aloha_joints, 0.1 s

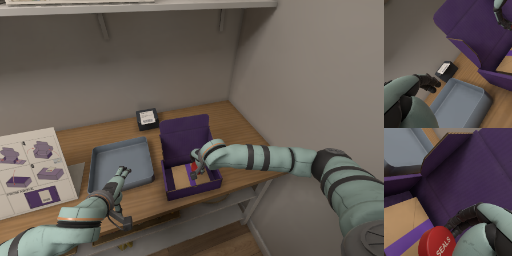R joints 43 51 -59 115 52 -86 86, 452 -166 963, 1 -7 -100, 98 18 0, 46, tips 13 10 105, 18 69 105, 3 68 105. L joints 35 46 -57 134 35 -95 95, 392 96 1013, 25 -7 -97, -93 25 -26, 81, tips 13 27 93, 18 -105 94, 3 -106 95. Torso joints 371. Base. Head -17 40. Camera 85 -25 1511, 71 -23 -66, -30 -96 1
[0.605, 0.796, -1.001, 2.330, 0.610, -1.658, 1.651, 1.00, 0.013, 0.027, 0.093, 0.018, -0.105, 0.094, 0.003, -0.106, 0.095, 0.750, 0.898, -1.030, 2.010, 0.910, -1.496, 1.493, 0.57, 0.013, 0.010, 0.105, 0.018, 0.069, 0.105, 0.003, 0.068, 0.105, 0.371, 0.000, 0.000, 0.000, -0.300, 0.701]

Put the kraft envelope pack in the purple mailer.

[0.599, 0.819, -0.993, 2.340, 0.611, -1.644, 1.644, 1.00, 0.013, 0.027, 0.093, 0.017, -0.105, 0.094, 0.003, -0.107, 0.095, 0.802, 0.812, -1.047, 1.900, 0.907, -1.473, 1.432, 0.39, 0.014, 0.032, 0.101, 0.017, 0.055, 0.103, 0.004, 0.061, 0.104, 0.371, 0.000, 0.000, 0.000, -0.298, 0.701]
